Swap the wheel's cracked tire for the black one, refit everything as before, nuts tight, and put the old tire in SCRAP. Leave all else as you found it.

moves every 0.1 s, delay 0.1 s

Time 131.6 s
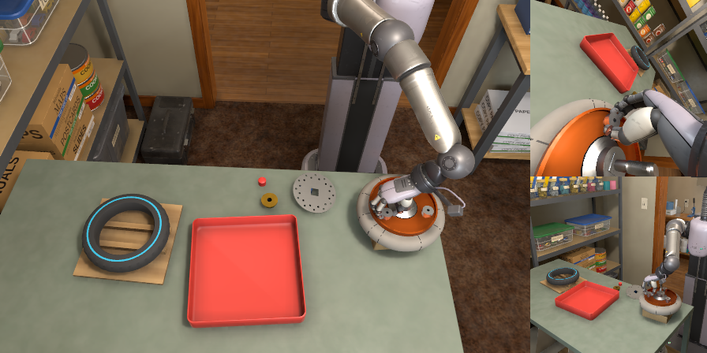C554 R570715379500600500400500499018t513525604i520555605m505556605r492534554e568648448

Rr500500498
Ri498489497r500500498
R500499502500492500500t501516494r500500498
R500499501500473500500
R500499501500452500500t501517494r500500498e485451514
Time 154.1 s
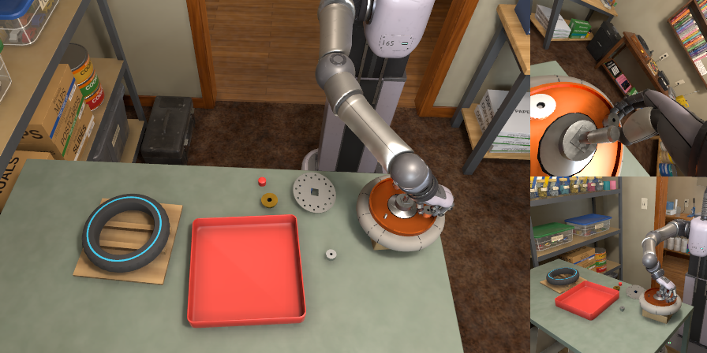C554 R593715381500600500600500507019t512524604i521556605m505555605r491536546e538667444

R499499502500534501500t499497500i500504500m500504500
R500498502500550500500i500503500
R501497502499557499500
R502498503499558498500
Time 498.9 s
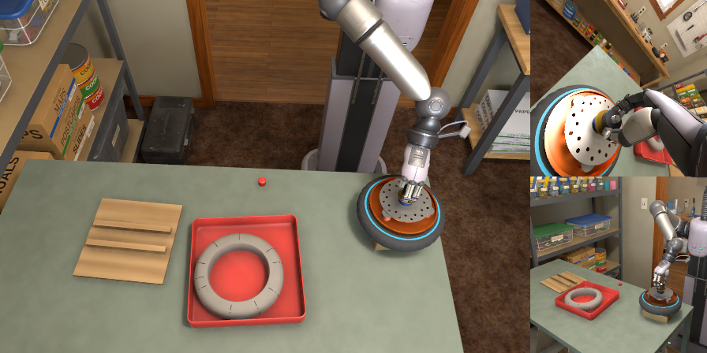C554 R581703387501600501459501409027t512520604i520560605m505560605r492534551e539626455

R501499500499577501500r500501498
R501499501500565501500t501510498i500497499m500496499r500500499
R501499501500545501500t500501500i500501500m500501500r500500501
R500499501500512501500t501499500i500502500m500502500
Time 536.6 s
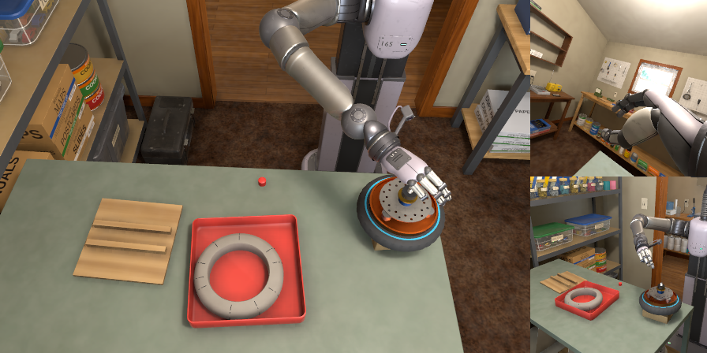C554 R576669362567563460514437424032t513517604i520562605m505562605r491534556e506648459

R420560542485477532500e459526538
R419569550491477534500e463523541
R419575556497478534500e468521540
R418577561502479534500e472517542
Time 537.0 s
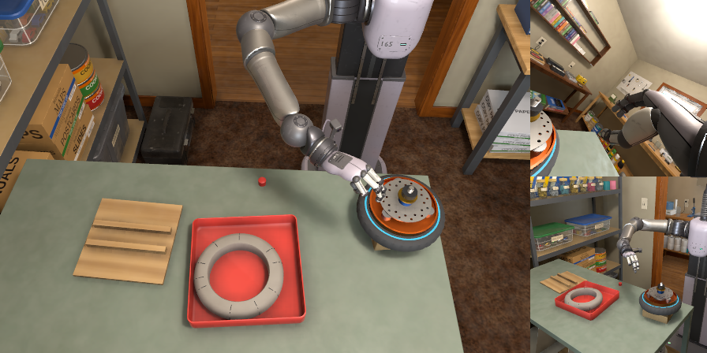C554 R550688375553576463553436444032t513517604i520562605m505562605r491534556e493657470

R419576565507481533500e476516540
R421572567511483532500e480513539
R425564568513485529500e483511537
R431555565514487526500e486508533
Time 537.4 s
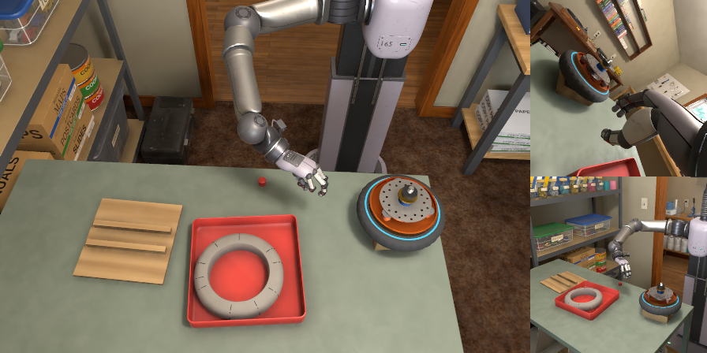C554 R523712395529593477581463454032t513517604i520562605m505562605r491534556e484663483

R439546560515490522500e490506528
R449537553514492519500e494505524
R460527543512494515500e496504519
R471518532509495511500e497503514
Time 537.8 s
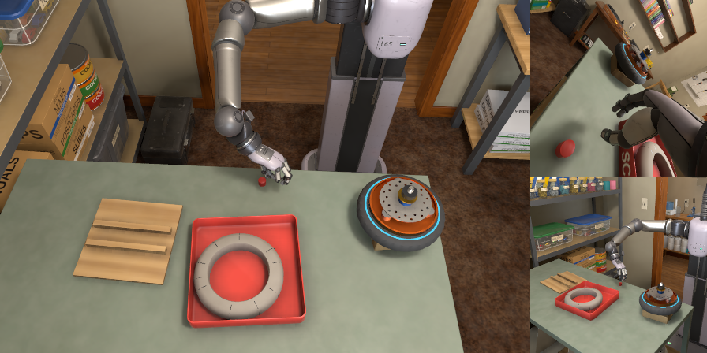C554 R503727414508599493591490461032t513517604i520562605m505562605r491534556e480665493

R482511520506497507500
hold
hold
R500500501
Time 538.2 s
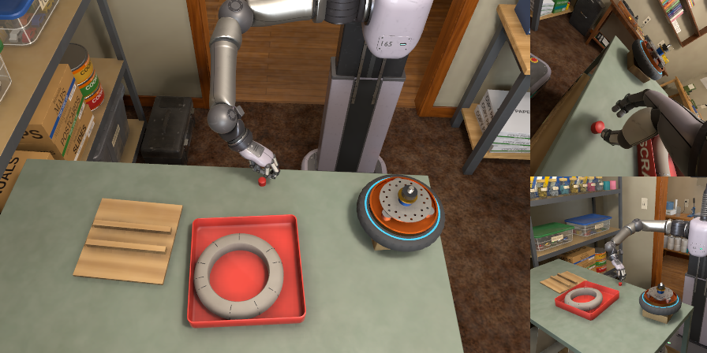C554 R497731421500600500593500463032t513517604i520562605m505562605r491534556e479666497

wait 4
R502498500
hold
hold
R501499500
hold
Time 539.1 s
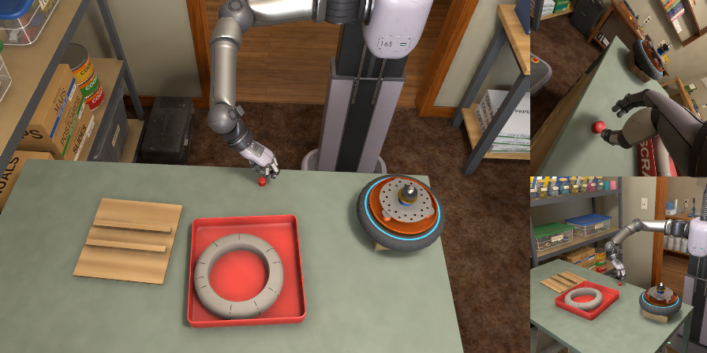C554 R497731421500600500593500463032t513517604i520562605m505562605r491534556e479666497

hold
R501503500
R501506500
R501508500
R501507500
hold
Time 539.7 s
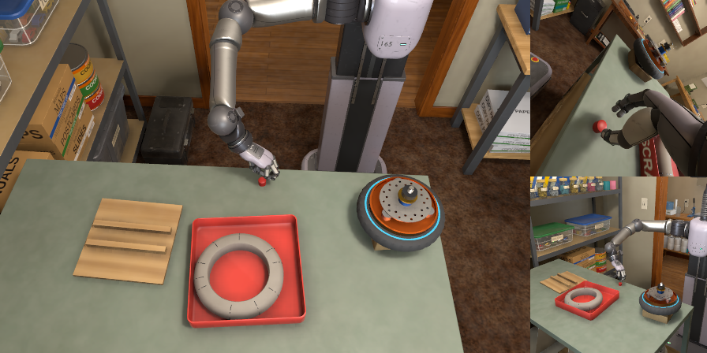C554 R497733421500600500593500463032t513517604i520562605m505562605r491534556e480666496

R501503501
R501501501
hold
hold
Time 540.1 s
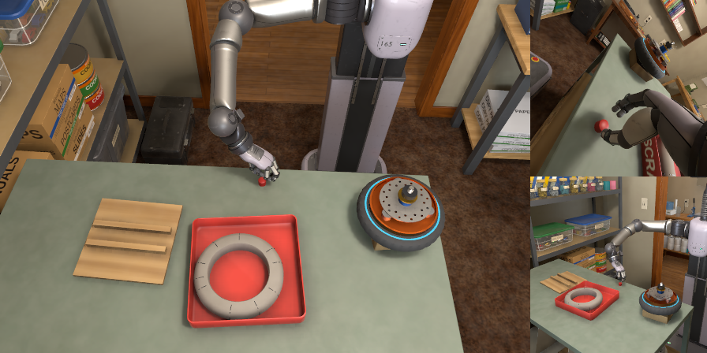C554 R497734421500600500593500463032t513517604i520562605m505562605r491534556e480666496

R500507500
R499514499
R499520499
R499521500
R500515500
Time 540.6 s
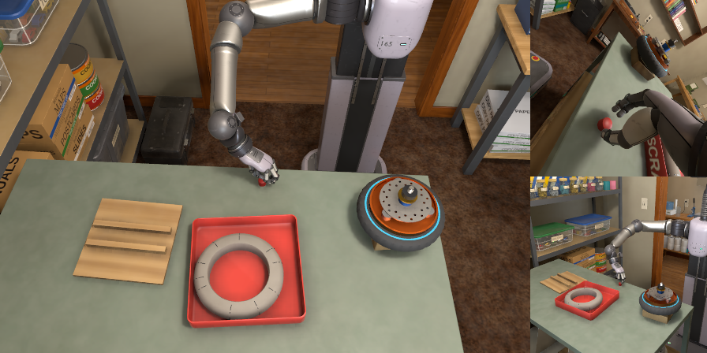C554 R496737421500600500593500463032t513517604i520562605m505562605r491534556e480667495

hold
hold
Rt500503500i500496500m500496500
R501500501t500511500i500489500m500489500
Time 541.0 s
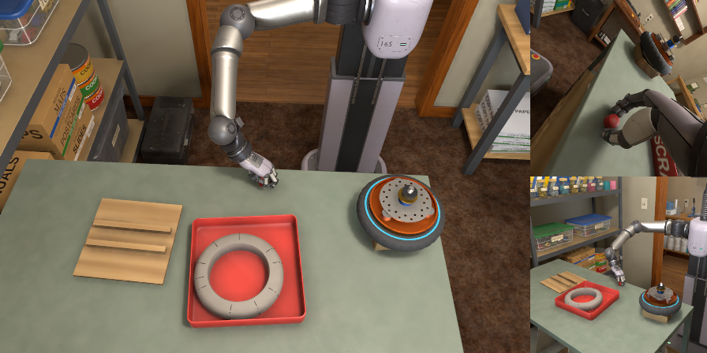C554 R496741421500600500593500463032t513517604i520562605m505562605r491534556e480668493

Rt500505500i500498500m500498500r500500499
Rt500501500i500498500m500498500
Ri500497500m500497500
Rt500506499i500494499m500494499
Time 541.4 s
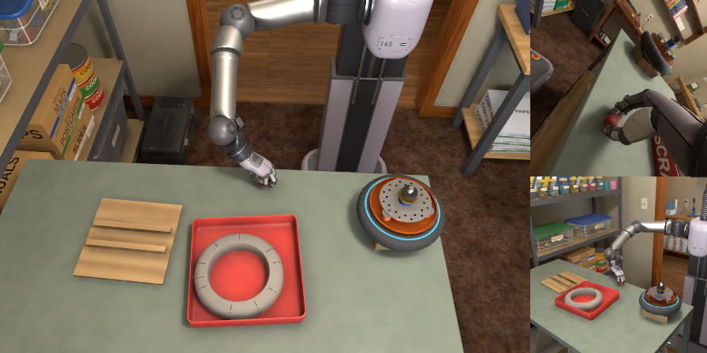C554 R496741421500600500593500463021t513523604i520557605m505557605r491534555e480668493

Rt500502500i500497500m500497500r500500501
Rt500500501
Rt501507498i499496499m500496498r500500499
Rt501515495i499492497m500492496r500500497
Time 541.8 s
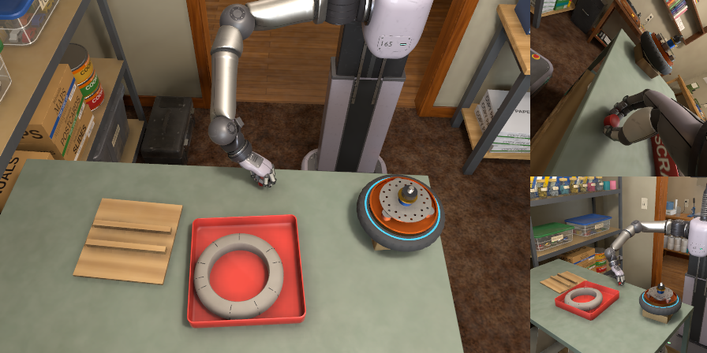C554 R496741421500600500593500463018t513523605i520553605m505554606r491534556e480668493

Rt502519493i499491497m500491496
Rr500500498
Ri498491497r500500498
Ri498490497m499491497r500500498
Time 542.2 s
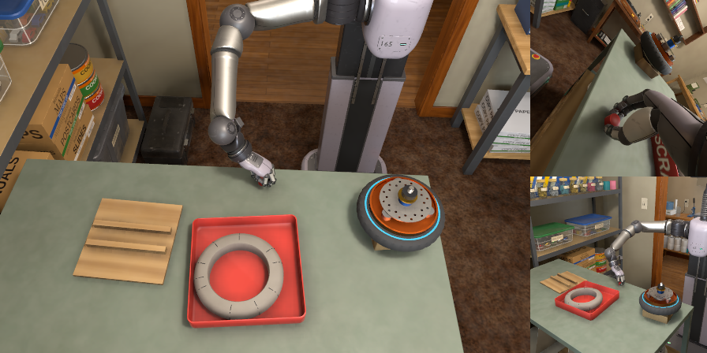C554 R496741421500600500593500463014t513525604i520552605m505552604r491534553e480668493

Rr500500498
hold
Rr500500498
R503498499
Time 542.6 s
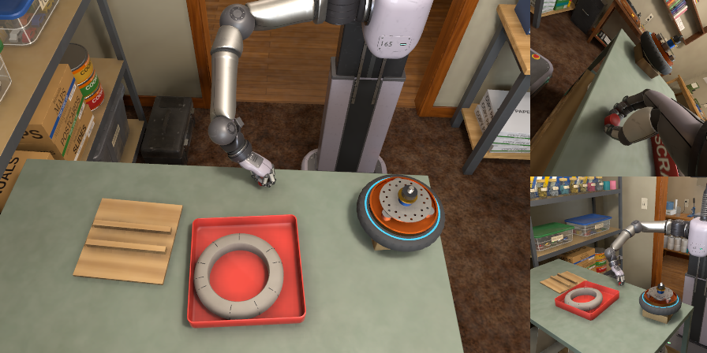C554 R496741421500600500593500463014t513525604i520552605m505552605r491534550e480668493

R513490495500497500500
R525480490500493500500r500501498
R542468484500488500500
R556460478500485500500
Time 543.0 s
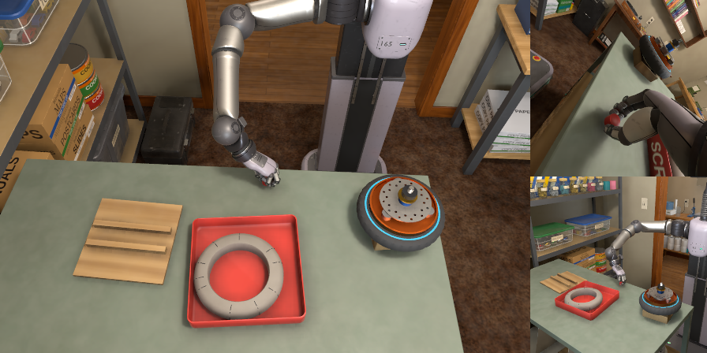C554 R500738419500600500594500467014t513525604i520552605m505552605r491535548e481667492

R566456474500483500500e512489468
R570455472500482500500r500501499e517489462
R572456472500482500500
R572456472499482500500
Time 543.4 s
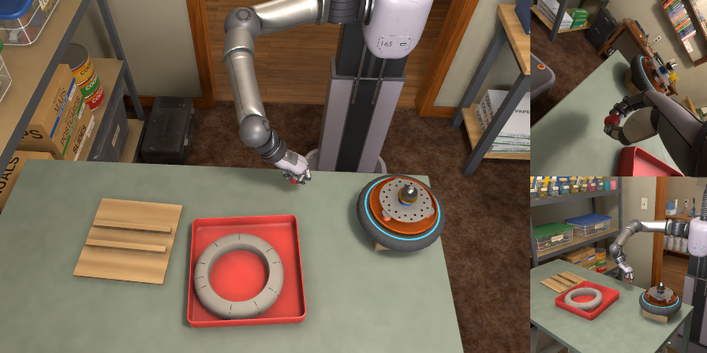C554 R520725411500600500599500485014t513525604i520552605m505552605r491536547e484664484

R573456472499482500500
R573457472500481500500
R574457473500481500500
R574458472500481500500
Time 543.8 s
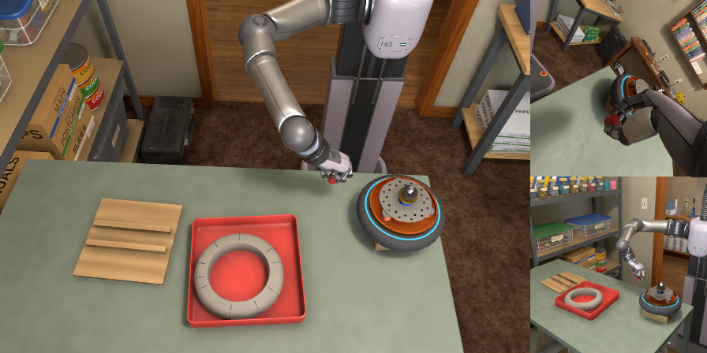C554 R542712402500600500600500505014t513525604i520552605m505552605r491536547e494659469

R574459472500482500500e561489454
R574460473500482500500
R570464475500483500500
R563469477500485500500
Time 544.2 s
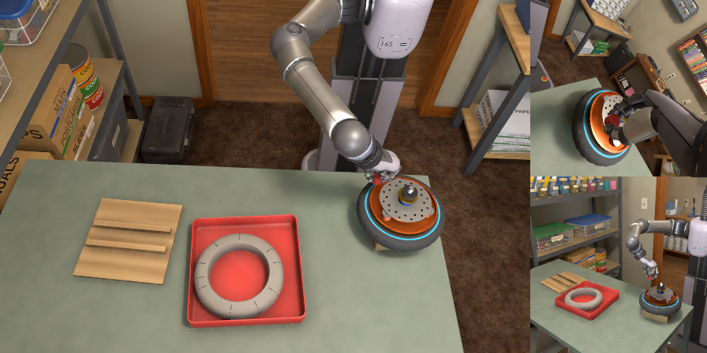C554 R565699393500600500597500525014t513525604i520552605m505552605r491536547e512654453

R548480483499489500500
R533491489499492500500
R518501495
R508506499
